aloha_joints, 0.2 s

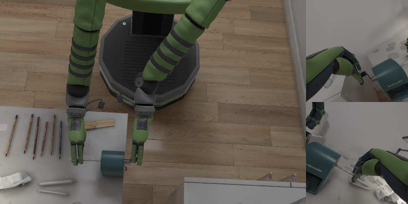R joints -17 63 -35 98 -6 -49 15, 825 -257 837, 57 1 -82, 82 -1 57, 5, tips 15 33 146, 23 53 144, 6 54 144. L joints -22 63 2 84 49 -42 -50, 817 -56 897, 45 0 -89, -89 0 -45, 27, tips 15 -20 147, 23 -62 143, 6 -62 144. Torso joints 476. Camera 1112 -75 2015, -40 5 -91, -3 100 7
[-0.385, 1.104, 0.036, 1.468, 0.857, -0.727, -0.880, 0.23, 0.015, -0.020, 0.147, 0.023, -0.062, 0.143, 0.006, -0.062, 0.144, -0.292, 1.098, -0.617, 1.707, -0.106, -0.854, 0.262, 0.04, 0.015, 0.033, 0.146, 0.023, 0.053, 0.144, 0.006, 0.054, 0.144, 0.476]

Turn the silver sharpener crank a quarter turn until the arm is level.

[-0.374, 1.140, 0.032, 1.433, 0.835, -0.723, -0.866, 0.22, 0.015, -0.020, 0.147, 0.023, -0.061, 0.144, 0.006, -0.061, 0.144, -0.320, 1.106, -0.611, 1.713, -0.067, -0.851, 0.242, 0.00, 0.016, 0.040, 0.146, 0.022, 0.049, 0.142, 0.006, 0.050, 0.142, 0.476]
